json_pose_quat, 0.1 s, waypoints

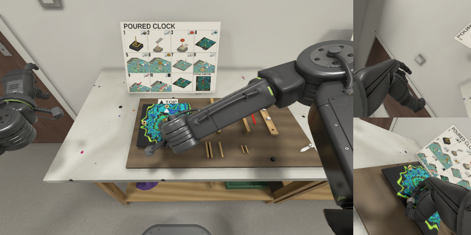R 406 37 39, 0 0 -100, 94 35 0, 4, tips 15 27 90, 16 48 92, 5 38 53, -8 36 47, -18 35 43. L 506 406 216, 77 27 -57, -54 -20 -82, 45, tips 13 0 102, 13 -79 103, 5 -37 62, -8 -34 55, -18 -33 51. Base. Head 0 50. Camera 130 2 498, 64 0 -77, 0 -100 0
{"right": {"position": [0.406, 0.037, 0.039], "rotation": [0.000, -0.569, -0.822, 0.000], "gripper": 0.004, "thumb": [0.015, 0.027, 0.090], "index": [0.016, 0.048, 0.092], "middle": [0.005, 0.038, 0.053], "ring": [-0.008, 0.036, 0.047], "little": [-0.018, 0.035, 0.043]}, "left": {"position": [0.506, 0.406, 0.216], "rotation": [0.377, -0.725, 0.510, -0.267], "gripper": 0.045, "thumb": [0.013, 0.000, 0.102], "index": [0.013, -0.079, 0.103], "middle": [0.005, -0.037, 0.062], "ring": [-0.008, -0.034, 0.055], "little": [-0.018, -0.033, 0.051]}, "base": [0.000, 0.000, 0.000], "head": [-0.001, 0.873]}

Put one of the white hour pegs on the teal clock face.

{"right": {"position": [0.406, 0.037, 0.035], "rotation": [-0.002, -0.572, -0.821, -0.001], "gripper": 0.001, "thumb": [0.015, 0.028, 0.089], "index": [0.016, 0.047, 0.091], "ring": [-0.009, 0.035, 0.048], "little": [-0.018, 0.035, 0.044]}, "left": {"rotation": [0.376, -0.726, 0.511, -0.265], "thumb": [0.013, -0.001, 0.102], "index": [0.014, -0.078, 0.103], "middle": [0.005, -0.036, 0.063], "ring": [-0.008, -0.034, 0.056], "little": [-0.018, -0.033, 0.050]}, "base": [-0.001, 0.001, 0.000], "head": [0.007, 0.857]}
